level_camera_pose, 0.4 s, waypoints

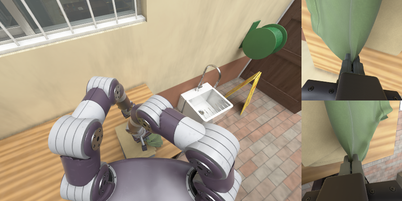R -27 781 300, 24 96 11, 84 -26 48, 8. L -123 782 469, 5 95 31, -87 19 -46, 8. Base. Camera 1731, 0 80 60, 100 0 0
R493695325524596511584474548008 L469695367505595531413519454008 B500500500

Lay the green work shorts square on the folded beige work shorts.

R473712314518598504585482549006 L449712356498597523413510452005
